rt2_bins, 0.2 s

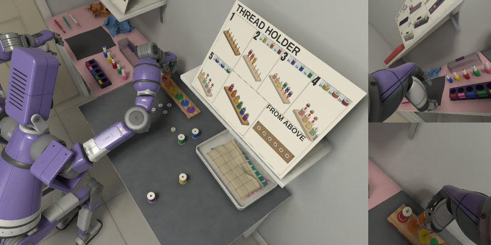R 755 -221 121, 3 -1 -100, 98 -21 3, 21, tips 14 24 124, 21 62 125, 3 58 126, -13 54 122. L 519 245 202, 34 3 -94, -94 -8 -34, 40, tips 15 -19 124, 21 -74 126, 4 -74 125, -13 -74 122. Base. Camera -9 -814 1081, 47 31 -83, 55 -84 0

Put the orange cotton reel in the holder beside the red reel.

0 129 128 126 126 128 128 239 128 128 128 128 128 128 128 128 128 128 128 128 128 128 128 128 128 128 149 128 128 128 128 128 128 128 128 128 128 128 128 128 128 128
